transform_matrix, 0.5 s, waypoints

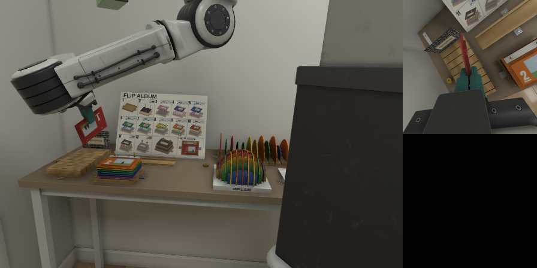R 800 219 175, 42 -29 -86, -81 -54 -21, 7. Base. Camera -215 325 372, 83 -50 -25, -51 -86 4
matrix: 0.408 -0.811 0.420 0.800 -0.788 -0.545 -0.287 0.219 0.461 -0.214 -0.861 0.175; gripper: 0.007
base: 0.000 0.000 0.000

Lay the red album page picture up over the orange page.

matrix: 0.667 -0.378 0.642 0.740 -0.084 -0.894 -0.440 0.196 0.741 0.239 -0.628 0.165; gripper: 0.000
base: -0.001 0.000 0.000
